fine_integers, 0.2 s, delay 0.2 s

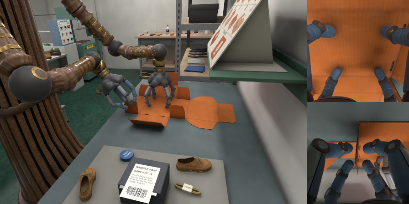R 511 39 64, 62 -3 -79, 58 68 44, 36, tips 0 -28 179, 28 0 178, 0 28 179, -27 0 178. L 647 178 20, 0 0 -100, -68 73 -1, 119, tips 0 70 179, 70 0 178, 0 -68 178, -69 1 178. Base. Camera 855 -794 500, -22 87 -44, 97 23 -4
51146,3919,6408,10046,22922,3151,3628,0,-2817,17868,2760,17,17850,-23,2771,17891,-2726,19,17846,64748,17775,2012,-11424,29229,-67,11862,0,7011,17852,7009,49,17780,35,-6811,17821,-6895,80,17799,0,0,0

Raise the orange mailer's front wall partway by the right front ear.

51364,3980,6478,10054,22937,3145,3646,0,-2817,17845,2783,17,17849,-23,2795,17843,-2746,19,17853,64583,17673,120,-11402,29268,44,12233,0,7017,17886,7007,17,17991,-64,-7217,18001,-7094,-119,17989,5,-3,-2
